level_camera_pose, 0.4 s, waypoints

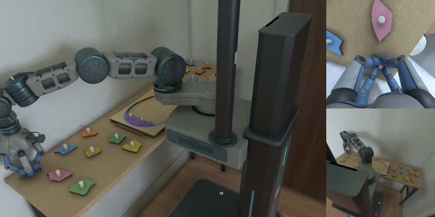R -513 624 687, 0 100 0, -83 0 -56, 17, tips 0 -18 158, 18 0 157, 0 17 158, -18 0 158. Base. Camera 1454, -4 52 85, 100 8 0
R372656422500600500417500444017t500500500i500500500m500500500r500500500 B500500500

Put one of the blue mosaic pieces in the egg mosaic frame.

R372656422500600500417500444000t500503500i493500500m500496500r507500500
